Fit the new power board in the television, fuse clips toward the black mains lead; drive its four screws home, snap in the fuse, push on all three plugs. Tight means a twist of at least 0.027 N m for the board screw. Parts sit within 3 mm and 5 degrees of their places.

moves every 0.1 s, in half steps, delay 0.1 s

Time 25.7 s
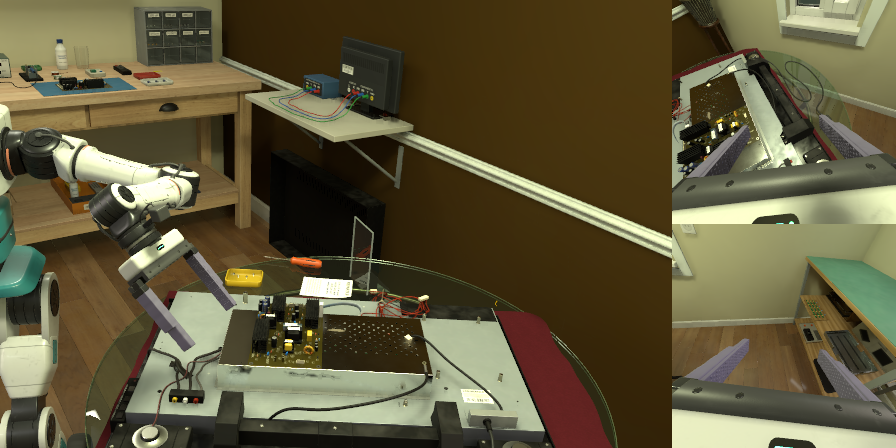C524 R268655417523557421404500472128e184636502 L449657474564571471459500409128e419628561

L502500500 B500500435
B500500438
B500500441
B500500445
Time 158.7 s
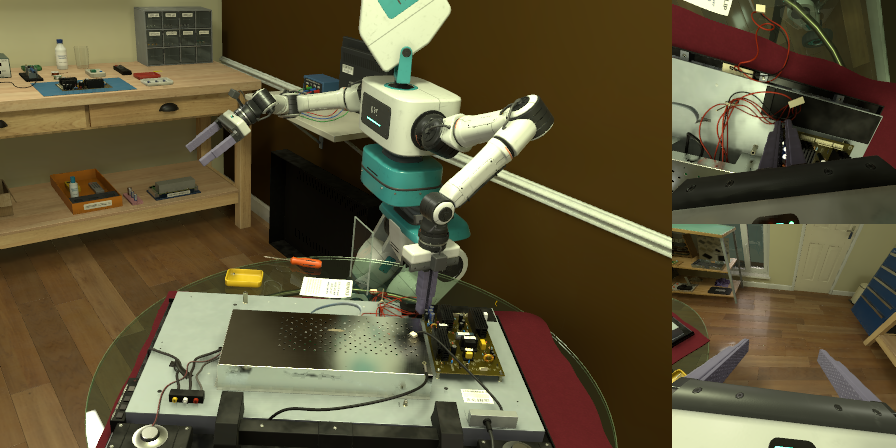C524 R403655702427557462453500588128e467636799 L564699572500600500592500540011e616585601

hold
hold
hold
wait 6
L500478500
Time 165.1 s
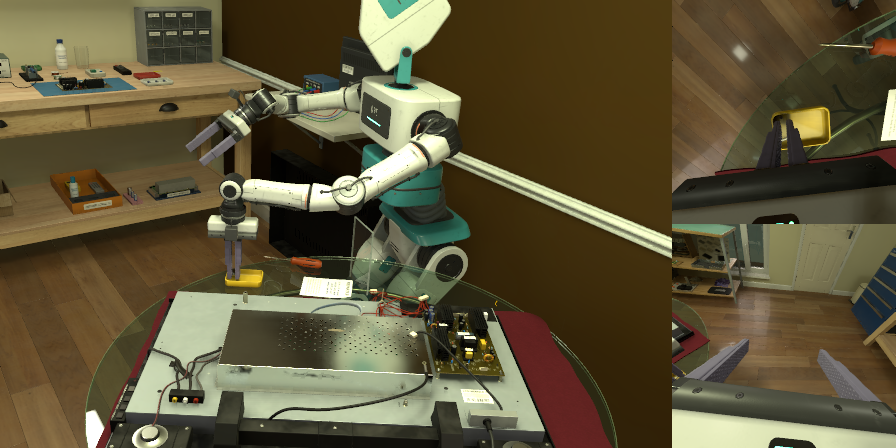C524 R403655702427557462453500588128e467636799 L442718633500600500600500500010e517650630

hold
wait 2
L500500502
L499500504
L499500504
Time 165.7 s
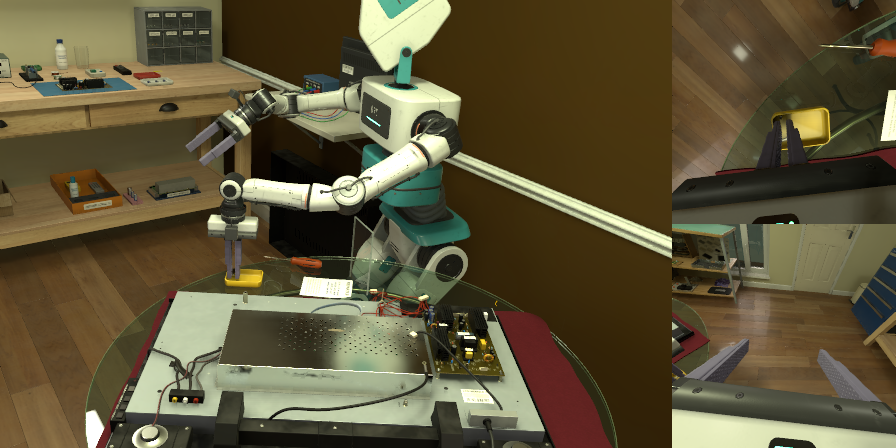C524 R403655702427557462453500588128e467636799 L442717634500600500600500500010e517650630

L499500504
L501500504
L501500504
L501500504
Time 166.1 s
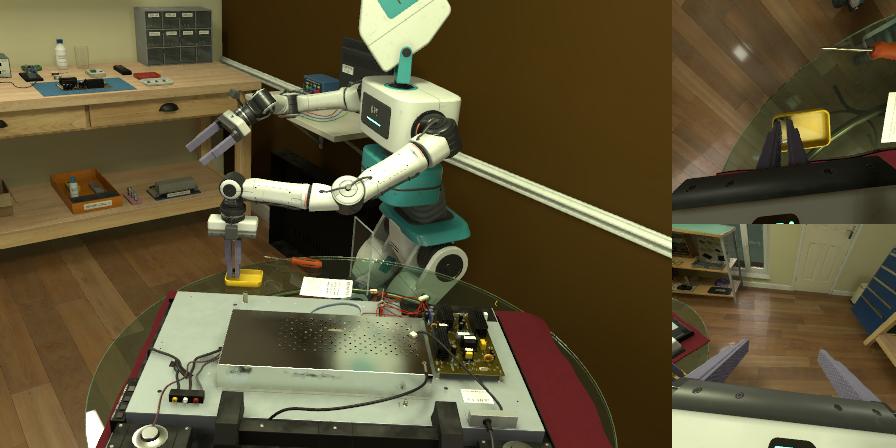C524 R403655702427557462453500588128e467636799 L442717635500600500600500500010e517650630

hold
L500500502
hold
hold
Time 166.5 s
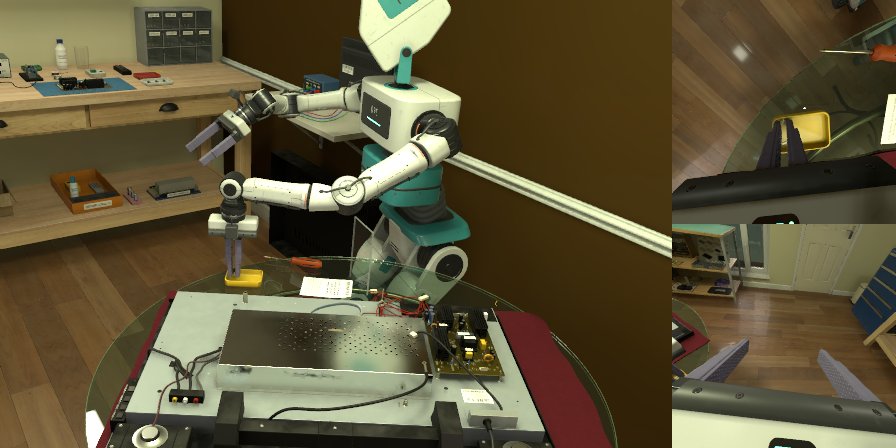C524 R403655702427557462453500588128e467636799 L442717635500600500600500500010e517650630

L500500500
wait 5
L500500502
hold
L501500502
hold
hold
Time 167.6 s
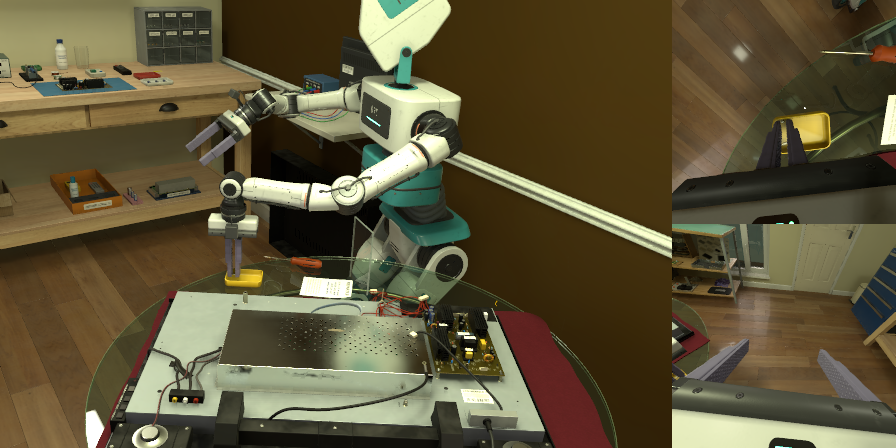C524 R403655702427557462453500588128e467636799 L442717636500600500600500500010e517651630

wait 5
L500500500500500500490
hold
hold
hold
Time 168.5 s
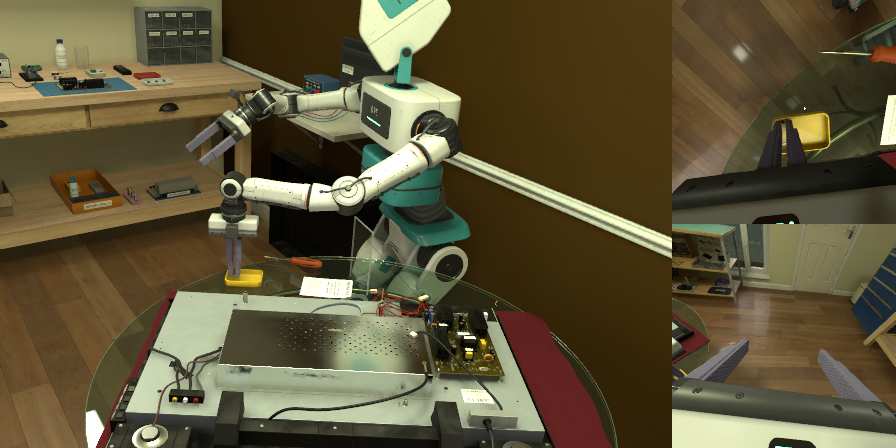C524 R403655702427557462453500588128e467636799 L442717636500600500600500500005e517651630

hold
hold
L500478500
L501456496500498502500
L508440477499492506500e518500469
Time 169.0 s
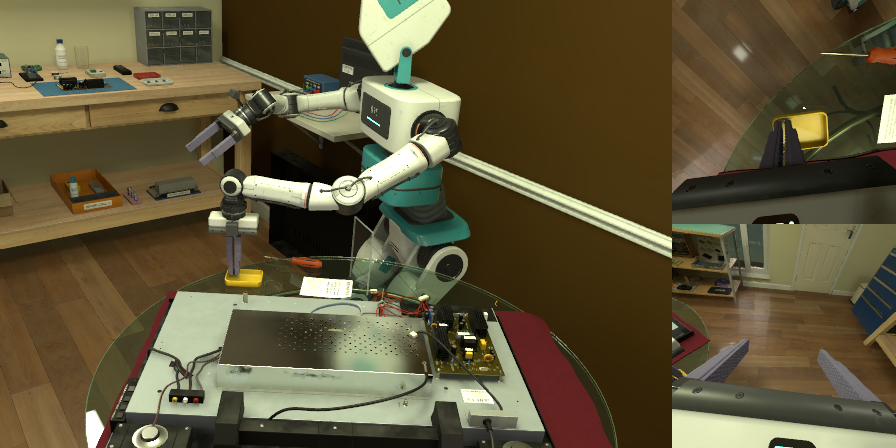C524 R403655702427557462453500588128e467636799 L442713635499600499600501501005e517650629

L519436455497484512500
L528440437496478517500
L535444426497474522500
L538446423497472522500e570500425
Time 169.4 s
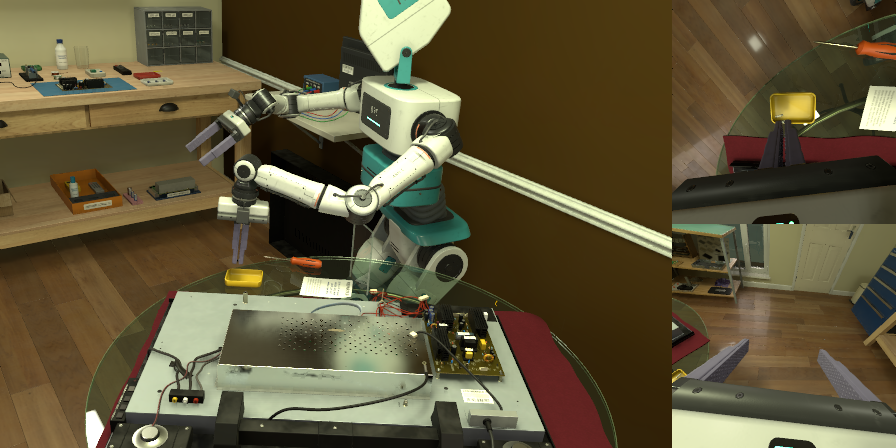C524 R403655702427557462453500588128e467636799 L448699622486599496598514516005e529653615

L540452423495472521500e570496433
L543460426495472519500
L546464425495470521500
L549470426493470521500
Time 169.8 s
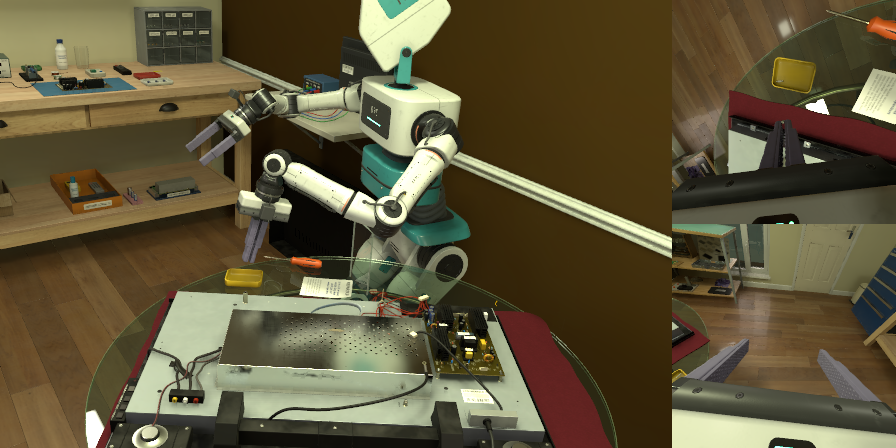C524 R403655702427557462453500588128e467636799 L457689606471595487588531536005e545653601

L553474429493470519500
L557478430495470519500
L561480431493470519500e587498472
L565484432493470519500e588494479
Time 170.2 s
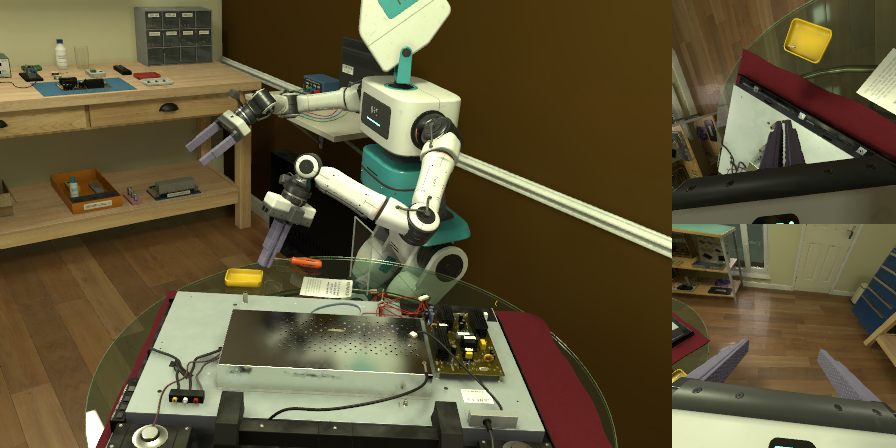C524 R403655702427557462453500588128e467636799 L470684590461589474571546553005e564652594

L568486435494470517500e592486480
L574490436494468515500e595474483
L579492439496466516500e597462485
L580494444497468514500e594448488
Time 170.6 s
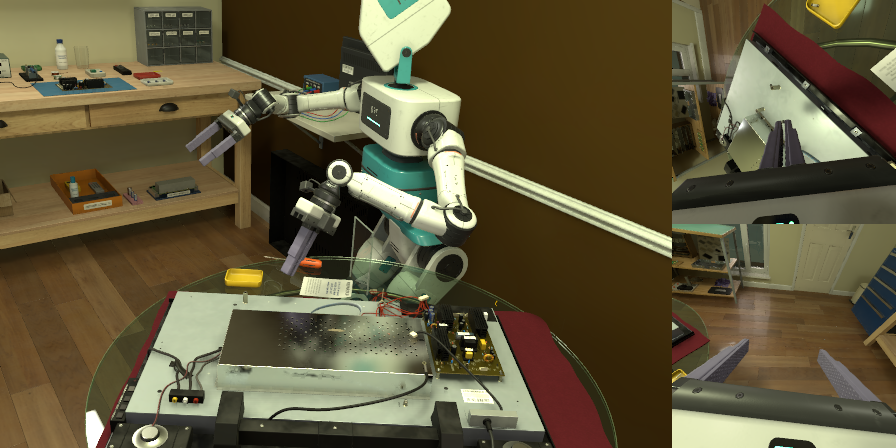C524 R403655702427557461453500588128e467636799 L486681575458582461549557566005e586647590

L581498448497470512500e591430492
L568498459498474510500e572410491
L550500473500480506500e546378489
L537500483501484504500e518340492
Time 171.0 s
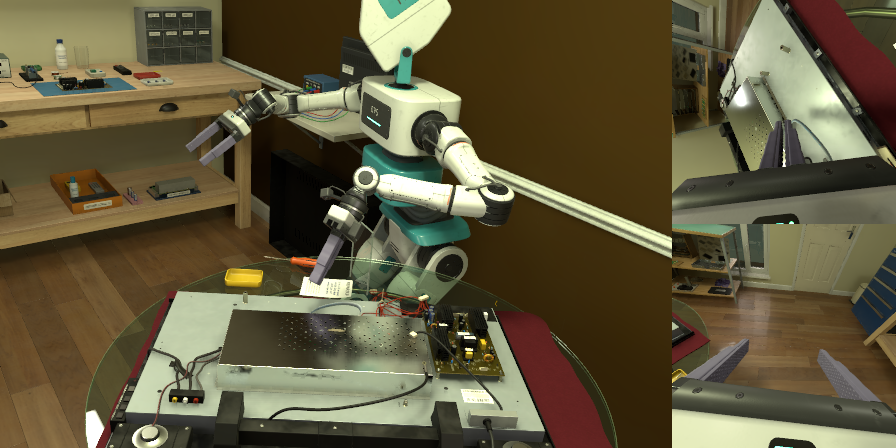C524 R403655702427557462453500588128e467636799 L501681566460578452531561573005e602626587

L537500484501486502500e499332504
L546500483503484503500
L566500473505476505500
L591500467504468507500
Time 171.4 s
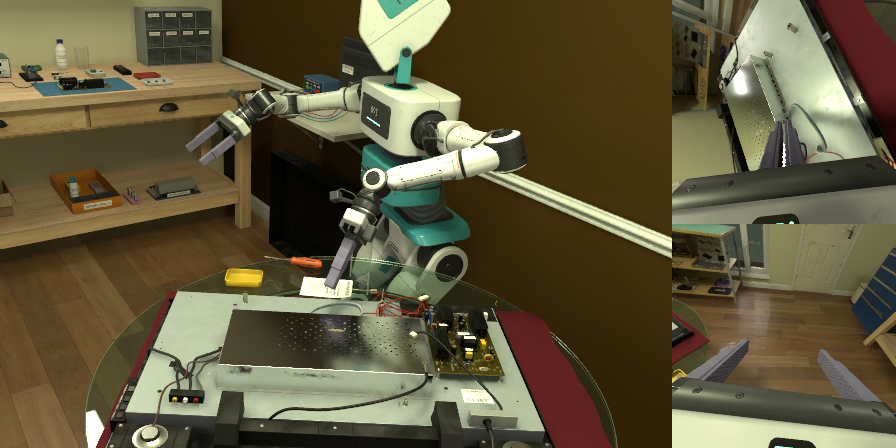C524 R403655702427557462453500588128e467636799 L511681562464577448519561577005e603597590

L602500470507464506500
L603500476509464504500
L599502482512464503500
L596504489512466501500
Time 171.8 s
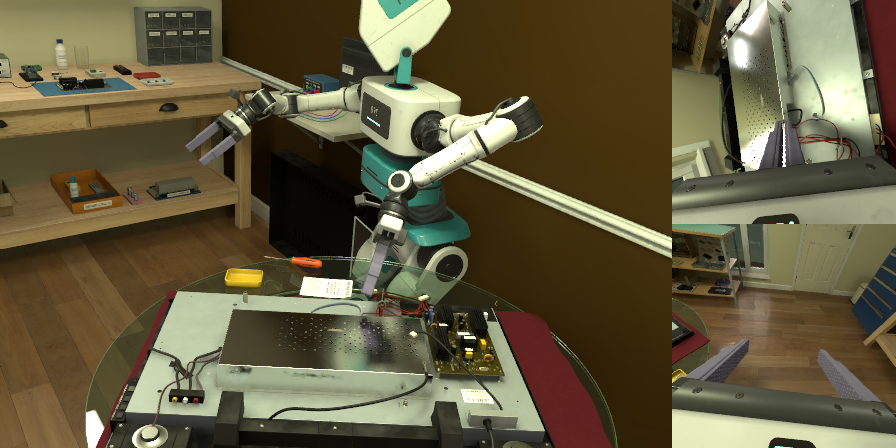C524 R403655702427557462453500588128e467636799 L534681556475580445494556583005e610582599

L592504494514466501500
L591504498516466502500e513456538
L588504503518468500500
L582506508520468501500
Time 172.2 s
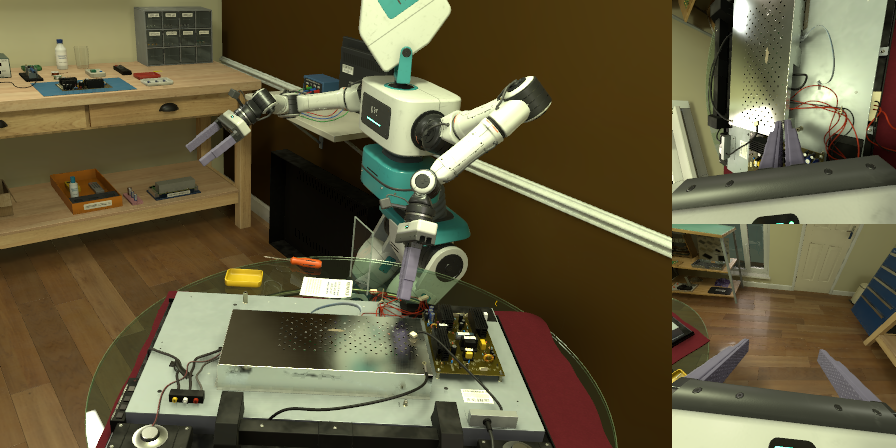C524 R403655702427557462453500588128e467636799 L554682556487586450472545585005e614573608

L580506512520468501500
L577506515520470501500
L574506518520470501500
L571506520522470501500
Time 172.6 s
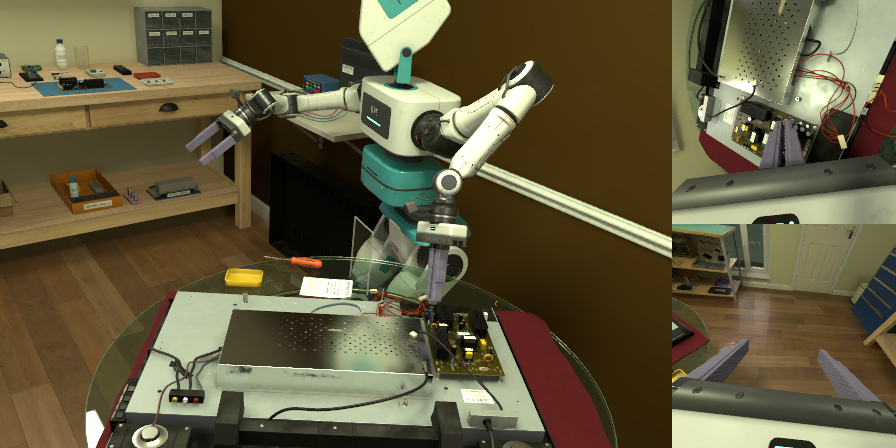C524 R403655702427557462453500588128e467636799 L571683559497593462451531581005e616567615

L568506523522472501500
L564504524522472501500
L561504528524470502500
L560502532524470504500
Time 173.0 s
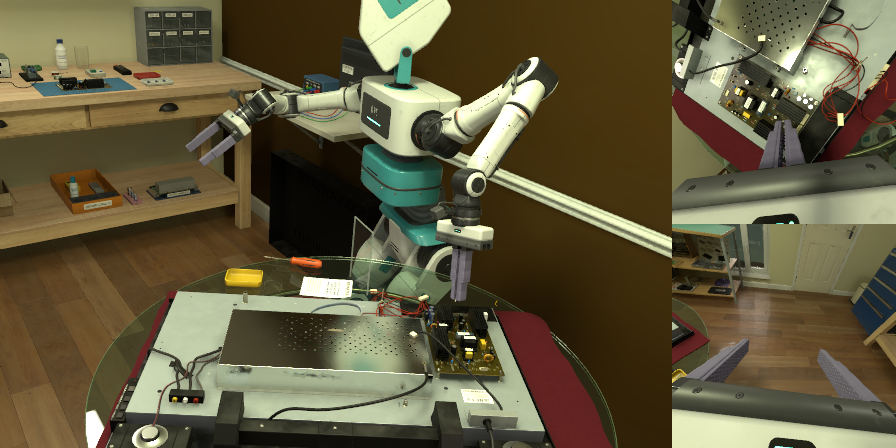C524 R403655702427557462453500588128e467636799 L585684564501598479433517573005e622567619

L558502533524472504500
L553504534524474504500
L545520528520476503500
L536534521516480502500
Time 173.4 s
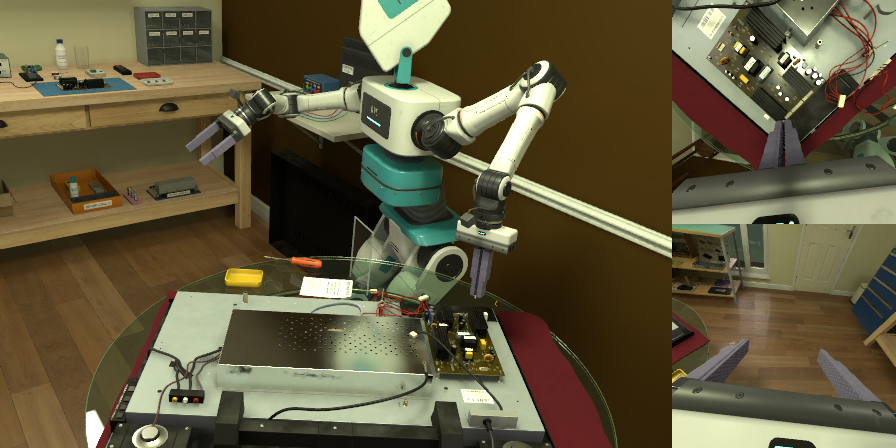C524 R403655702427557462453500588128e467636799 L597686571500600496419503559005e628570622

L520540511510490500500
L507534504
L500520500
L500506500
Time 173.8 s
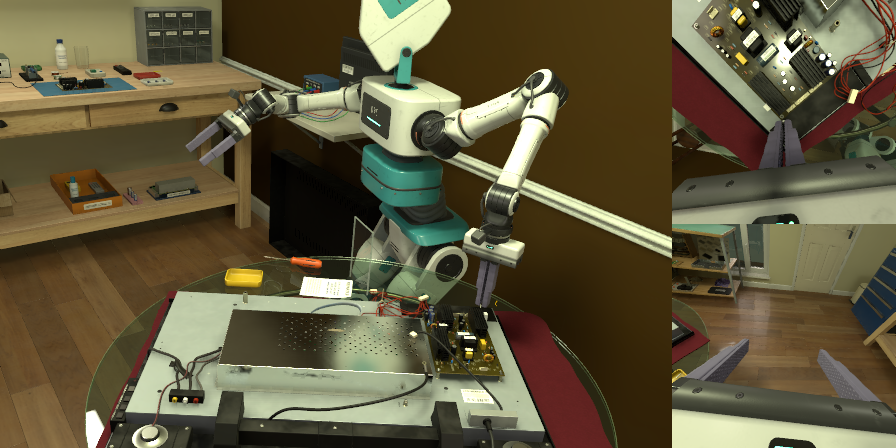C524 R403655702427557462453500588128e467636799 L600693572500600500417500556005e627573619

hold
hold
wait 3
L500512498
L501524496
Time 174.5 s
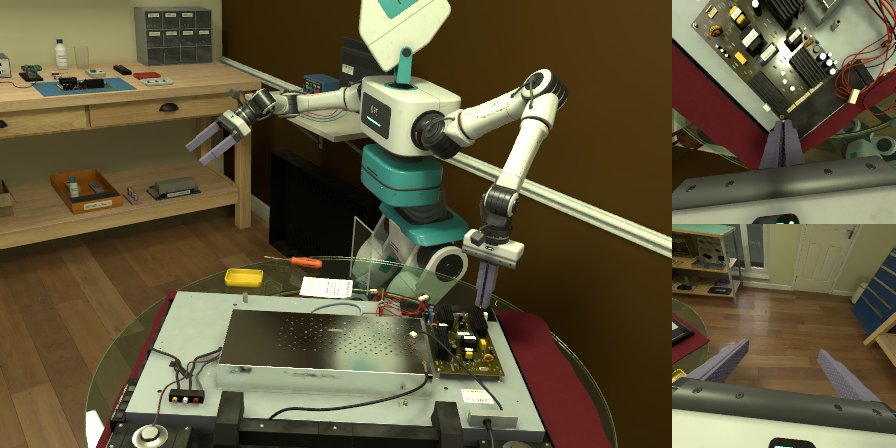C524 R403655702427557462453500588128e467636799 L600694572500600500417500556005e627574618

L501524496
L502516499
hold
L500502498
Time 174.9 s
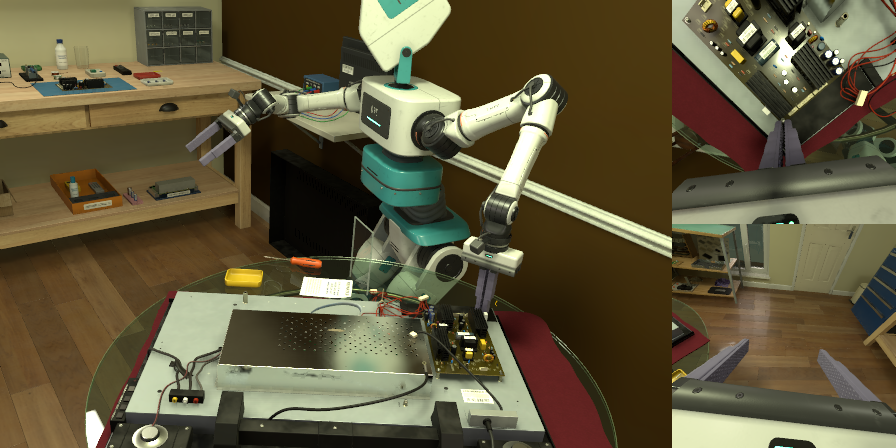C524 R403655702427557462453500588128e467636799 L600698572500600500417500556005e627575616

hold
L500500500
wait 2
L500502500
L500506500
hold
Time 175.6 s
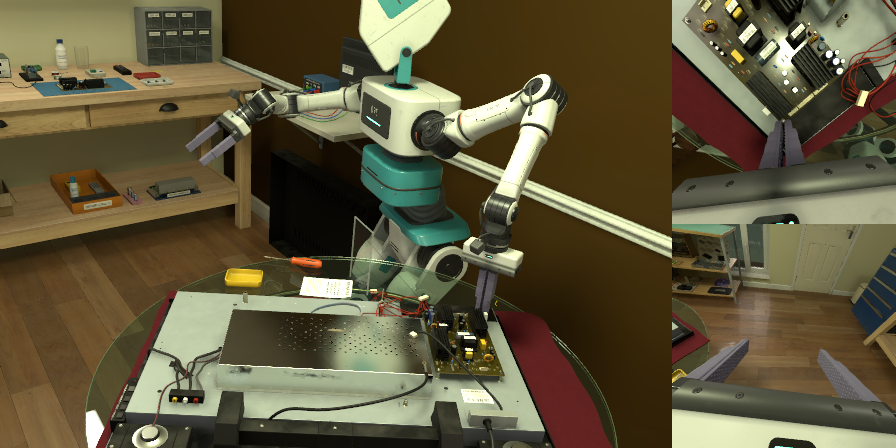C524 R403655702427557462453500588128e467636799 L600698572500600500417500556005e626576615

hold
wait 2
L500500502
hold
hold
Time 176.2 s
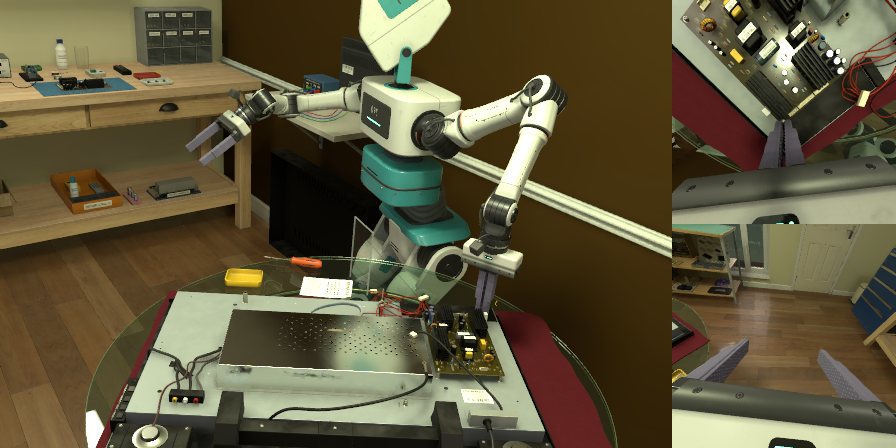C524 R403655702427557462453500588128e467636799 L600699572500600500417500556005e626576615

hold
L500502500
L500504500
L500506500
L500506500
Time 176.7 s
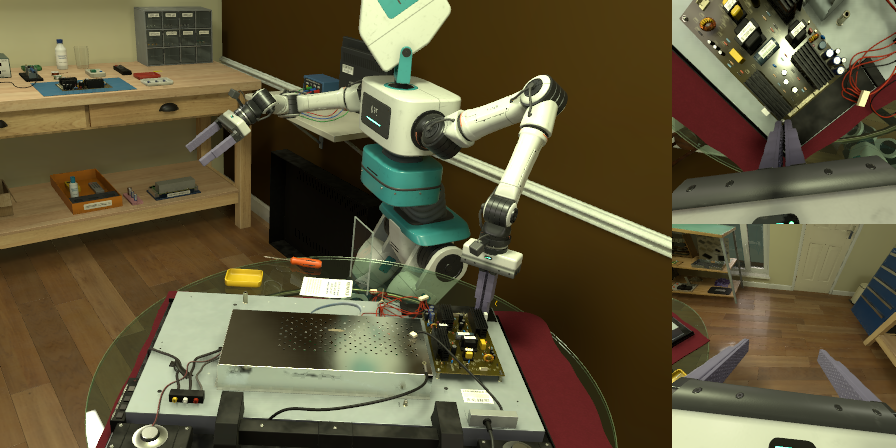C524 R403655702427557462453500588128e467636799 L600699572500600500417500556005e626576615

hold
hold
hold
L500504500500508500500
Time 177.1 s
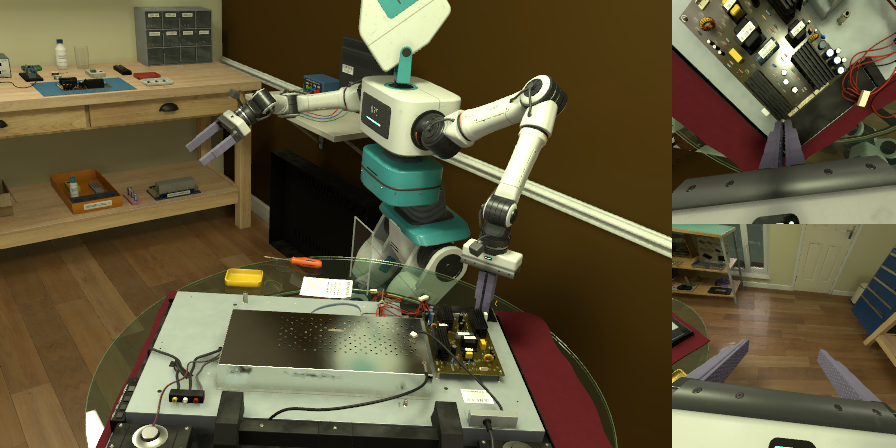C524 R403655702427557462453500588128e467636799 L600699572500600500417500556005e626576615

L500504500500518500500
L500504498500526500500
L500504498500532500500
L500504498500534500500
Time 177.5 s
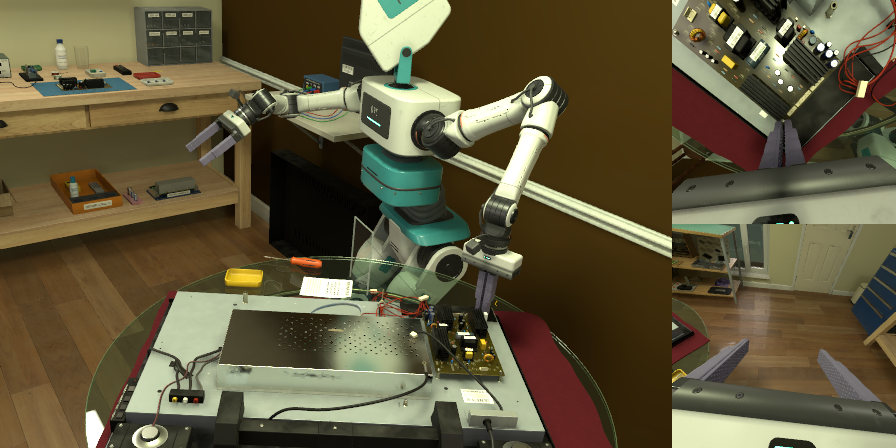C524 R403655702427557462453500588128e467636799 L600699572500600500428501570005e627577615

L500504498502532500500e514514503
L500504498502530500500
L500504498500528500500
L500504498500522500500
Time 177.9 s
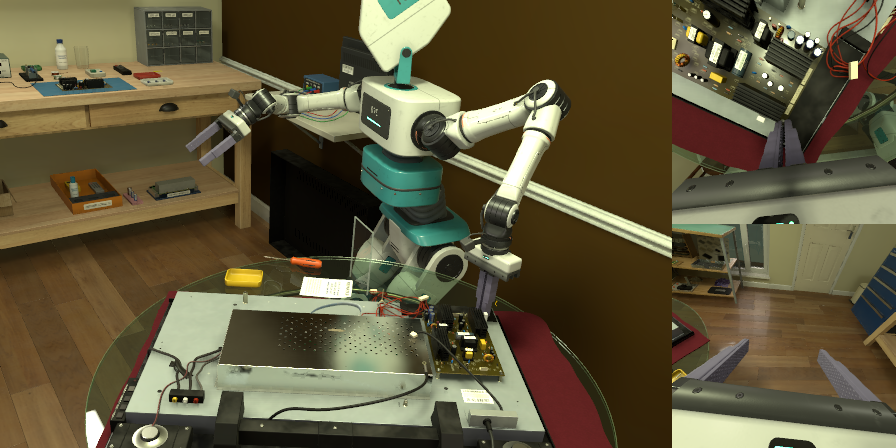C524 R403655702427557462453500588128e467636799 L600699572500600500446500584005e630579616

L500504500500516500500
hold
hold
hold
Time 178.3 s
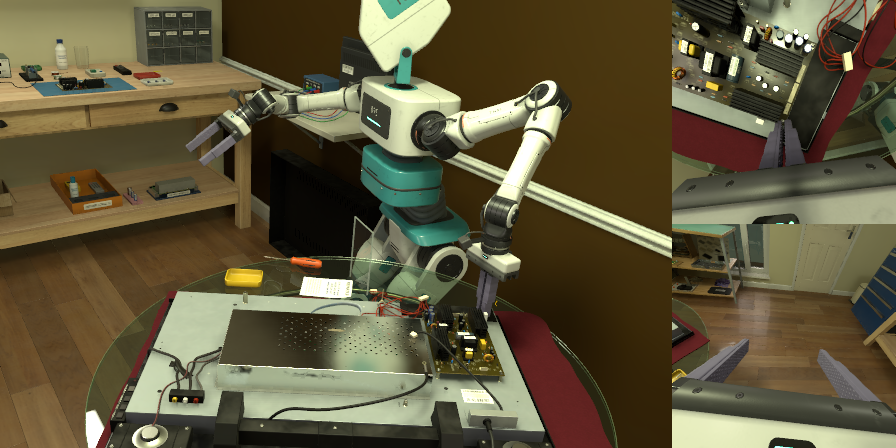C524 R403655702427557462453500588128e467636799 L600699571500600500452500588005e630579616

L500500500
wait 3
L500502500500500500510
L500502500500500500505
L500502500500502500500
hold
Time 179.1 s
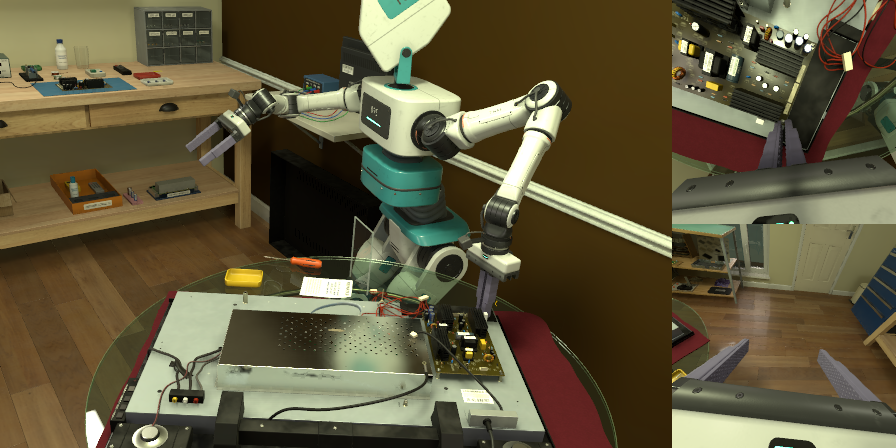C524 R403655702427557462453500588128e467636799 L601699571500600500452500588015e630579616

hold
hold
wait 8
R515512481496502491497 L500480500
R533524459495504480500 L498458500
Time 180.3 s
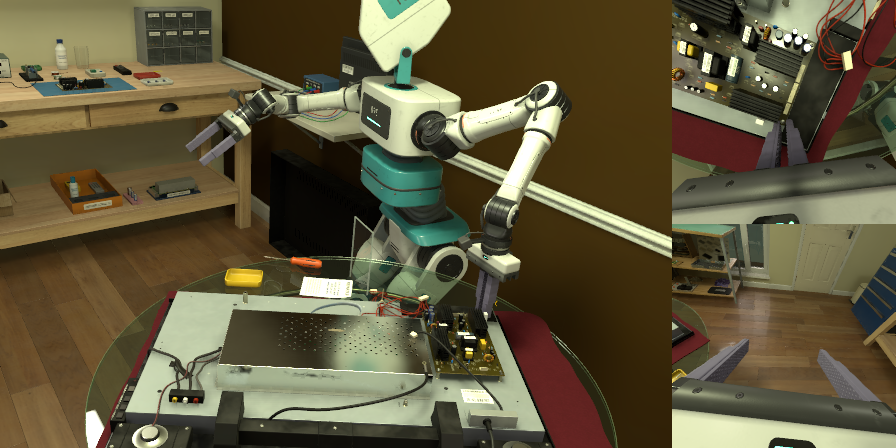C524 R403655702428558462454501589128e467637798 L600699571500600500453500588010e630579617

R547534444492506473500 L484446496497498503500
R555538435491506469477 L467444492496498507500
R562542433492506465500 L435454486491496512500
R565542436494508466469 L408466481487494519509
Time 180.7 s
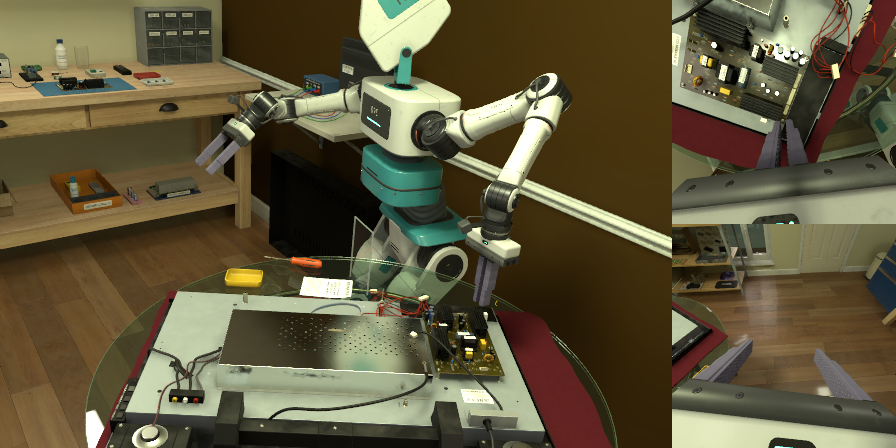C524 R414663689440569460459516590105e465640784 L595687570497600497452501587010e631575622

R566540442496508468500 L396474480486492521500
R565536448497508470466 L395474484488492524525
R570538450499510471500 L393472490489494526500e500510490
R579542450501512469493 L394470494491494527516
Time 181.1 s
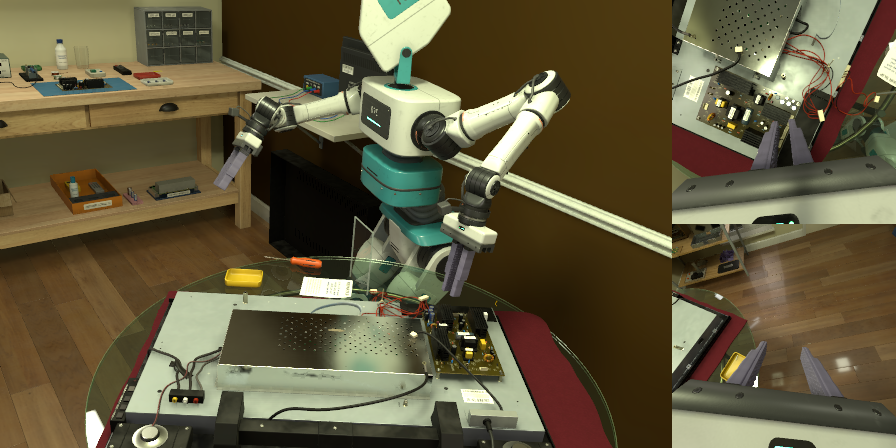C524 R429671676456581462471527592050e465643771 L572681566481597486446501584035e630575620

R584544453504514468500 L393472500493496527500
R587544456506516468500 L393472506493496529500
R590542461509516471500 L396470513495494530500
R593544466511516472500 L396468519499496531500
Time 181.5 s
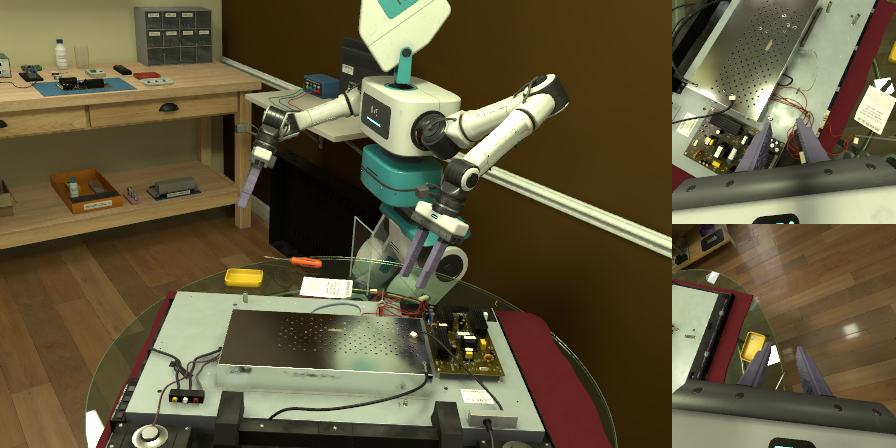C524 R448681666472591469488529595046e469646755 L549674567462590480443494582045e627575617

R592544469513518474500 L397468526500498531500
R595544474515520475500 L398470530502496532500
R596542481518520478500 L405470532502498532500
R595542484519518480500e526492445 L418472533503498528500
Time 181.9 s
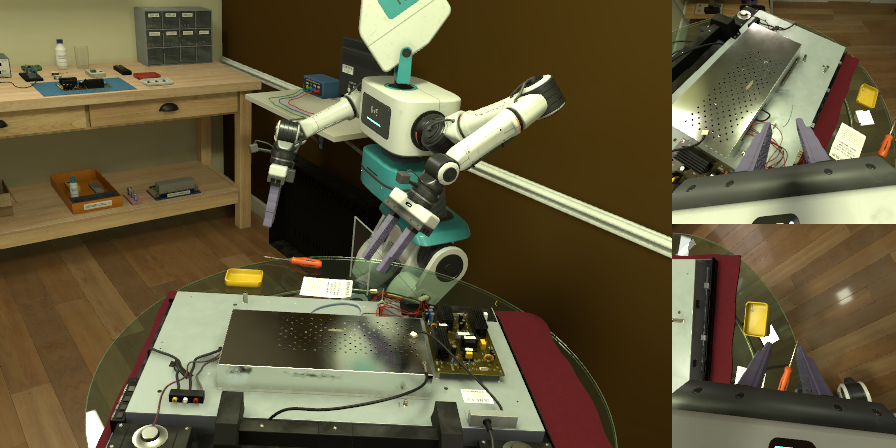C524 R469691659488597482508519598046e476649741 L526667573443580480444480580045e622575613

R592540488518518484500e514472454 L437478528505500522500e478494488
R581536491518518486500e513468458 L456484518502500515500e484496492
R563526495515514489500e515482467 L477492509502500509500e491496496
R542516496508508492500e512490478 Le496498499
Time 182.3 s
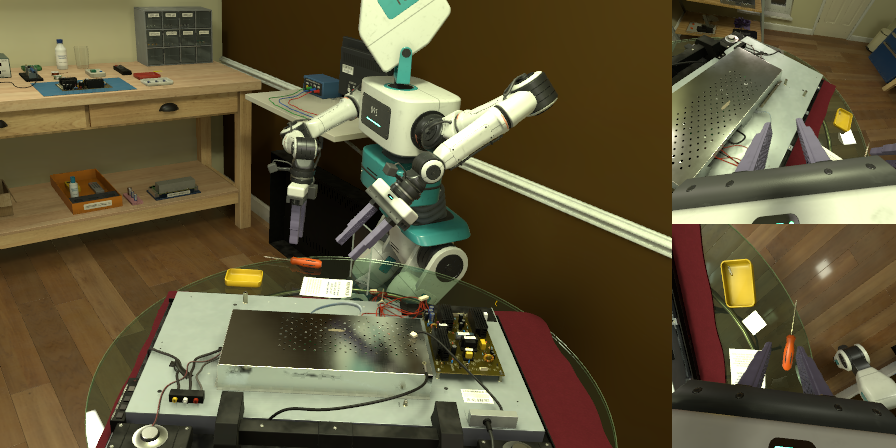C524 R487699657497600497522503597046e479644732 L514663578433571481447471579045e618572611

R523510500503504495500e504494491 Le502502500
Re500498498 Le502502500
R500500500500500500500 Le502502499
hold
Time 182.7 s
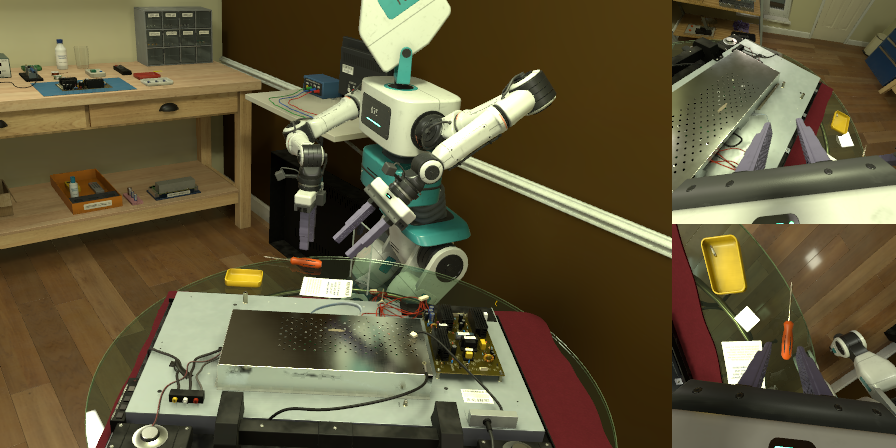C524 R492701657500600500525500597046e480643730 L513663579432571482447470580045e618573611

hold
hold
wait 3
R488518505500496500500
R476536513500492500500
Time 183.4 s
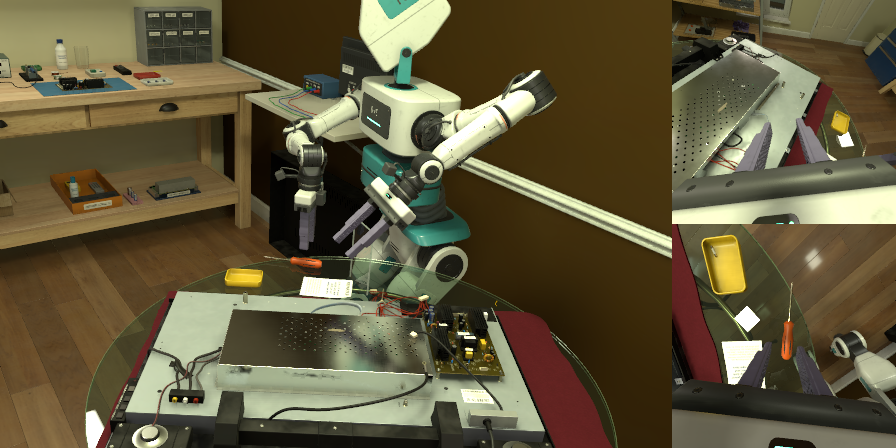C524 R491702657500600500525500597046e480644731 L513663579432571482447470580045e618573611

R471548516500490500500
R474550514500490500500
R482546508500494500500
R491540504
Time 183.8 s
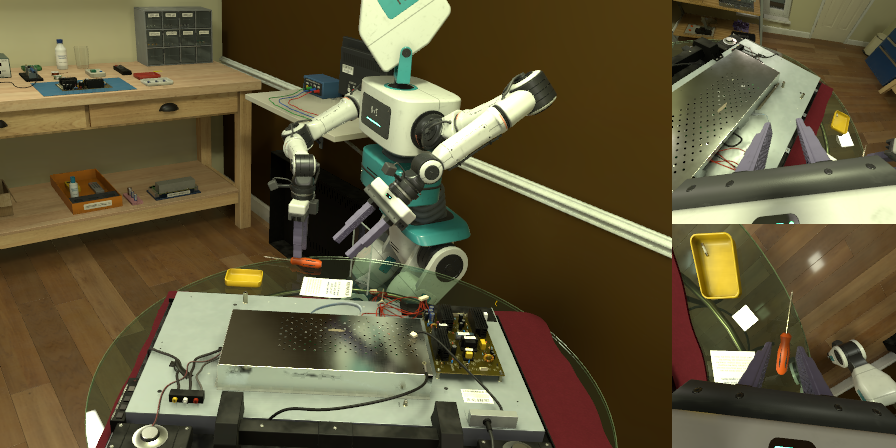C524 R485712660500600500518500598046e479648735 L513663579432571482447470580045e618573611

R498532501
R500524500
R502514500
hold
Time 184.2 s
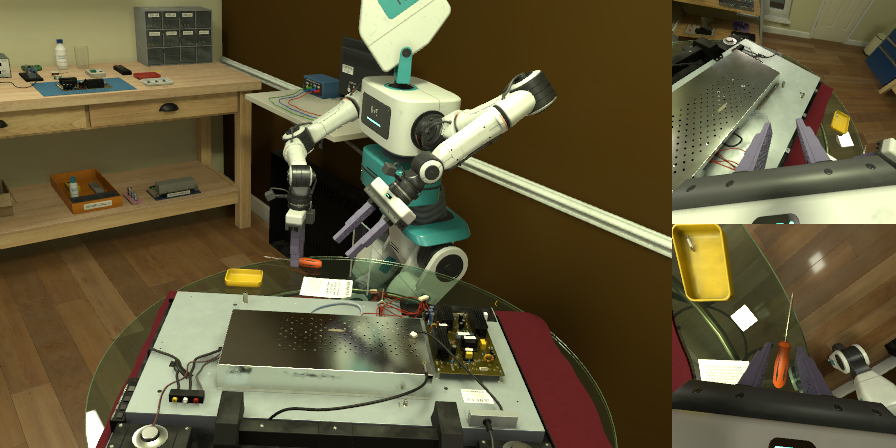C524 R485718660500600500518500598046e480650735 L513663579432571482447470580045e618573611

hold
R500500500500500500460
R500500500500498500460
R500500500500498500460
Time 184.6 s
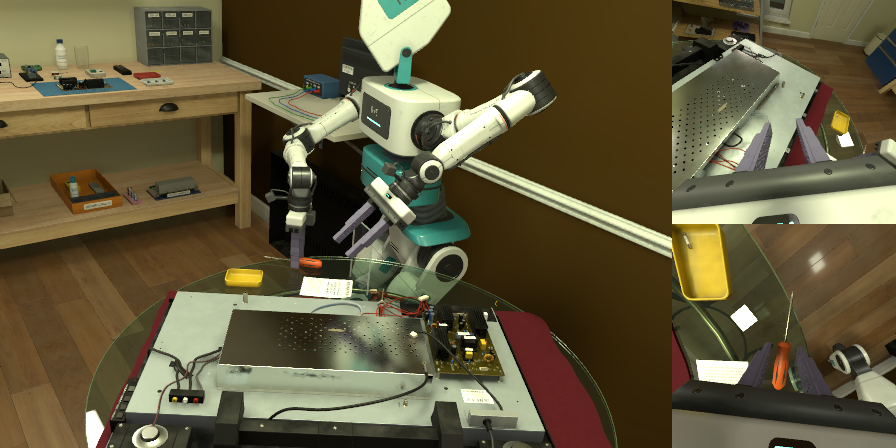C524 R485719660500600500517500599033e480650735 L513663579432571482447470580045e618573611

R500500500500500500467
hold
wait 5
R500480500 L478498515500508500500e504522484
R498458501500502500500 L455496532501520502500e504544468
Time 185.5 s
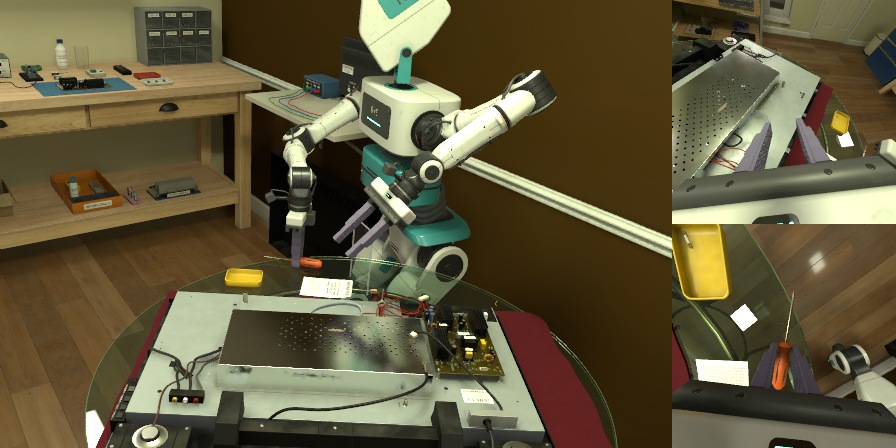C524 R485718660500600500517500599026e479649735 L513663579432571482448470580045e618575609

R492444508499506496500 L439494545501528502500e497558456
R484438516496514493500 L429492552501532502500
R473446526493522488500 L425490560503534503500
R467456535491528485500 L428492565503534503500
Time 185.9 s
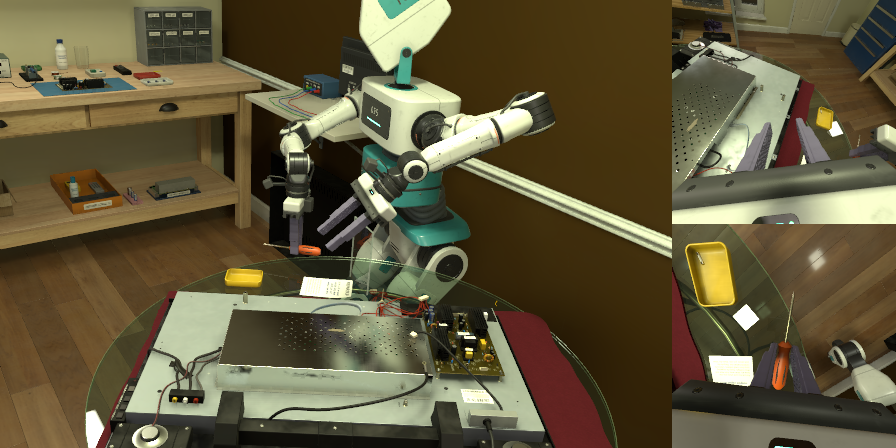C524 R483706663503600497525502597026e474646741 L499662589429570498467468589045e615589599

R464460536492530484500 L431492569503534503500
R465460534492530484500 L435492572503534503500
R465460534492530484500 L439492571503532503500
R467460535491528485500 L443492572503532503500e432656467
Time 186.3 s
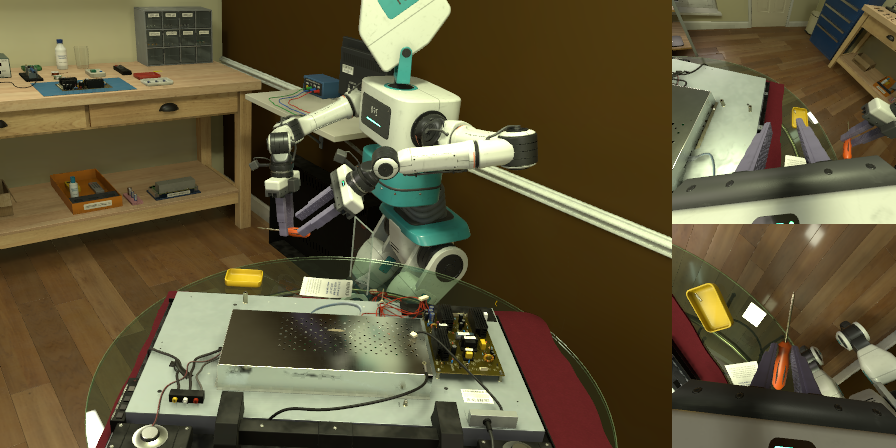C524 R475697670514598488547505588026e469646754 L484660605430569519492466594045e604612588

R468460535491528485500 L446492575503532503500e411652484
R469460533489530485500 L448490586503534505500
R468460535489530485500 L453492589503534503500
R468458535489528487500 L456492592503534503500
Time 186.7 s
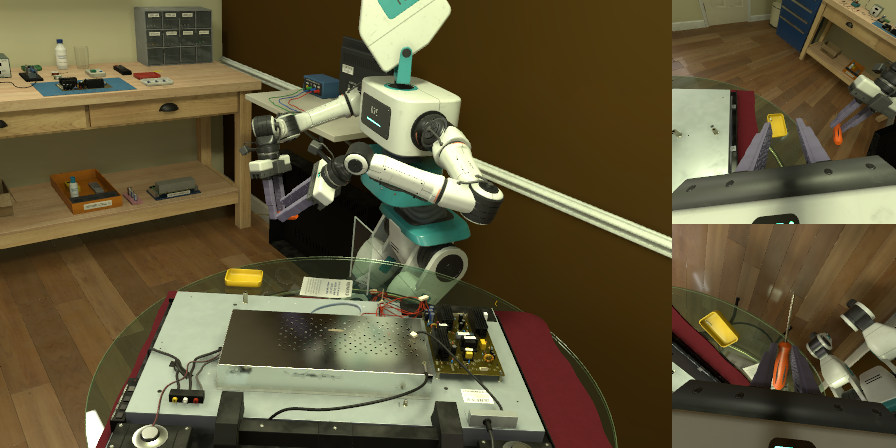C524 R467688678520595476566505575026e467647766 L472658623435566538516463592045e584638587

R467456535487528486500 L460492593503534503500
R468456535487530486500 L465492592505532503500
R470458536487530486500e505510553 L468490595505532505500
R470458536487528486500 L474490597505534505500
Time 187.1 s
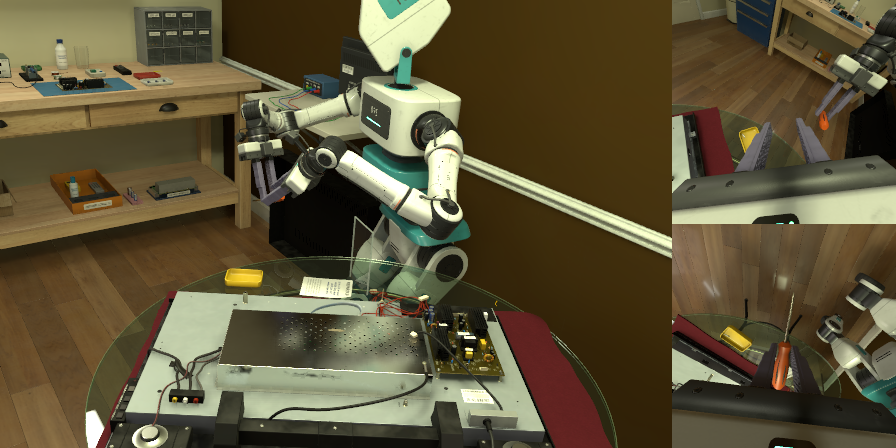C524 R460678686522590462582504558026e467648779 L464656643446564555540461583045e564647591

R470460536487528486500 L479492600505534503500
R471462532488526489500 L483492599505532503500
R480472524492520492500 L487490594505530503500
R485480517493512494500 L491492584505528503500
